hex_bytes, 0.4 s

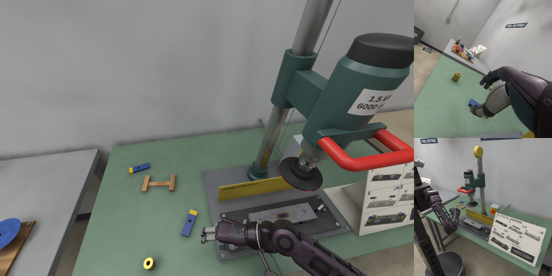R 18 554 138, -48 88 1, -85 -47 25, 46, tips 13 11 104, 20 70 106, 5 69 105, -8 34 55, -18 32 50. Base. Camera 668, 0 69 73, 100 0 0

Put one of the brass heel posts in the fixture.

A22BADAD79926E534D613800800800800800800800800800800800800800800800800800800
